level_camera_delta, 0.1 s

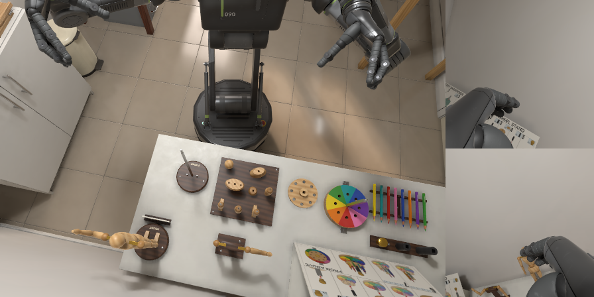R -264 419 377, 74 53 -41, -48 0 -88, 96, tips 15 -12 123, 21 106 124, 4 106 125, -13 107 122, -28 104 102. L 271 503 358, -50 42 -76, -65 39 65, 96, tips 15 12 123, 21 -106 124, 4 -106 125, -13 -107 122, -28 -104 102. Base. Camera 1033, 0 94 33, 100 0 0

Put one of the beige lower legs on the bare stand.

R500499501 L500499501500500500500 B501500498
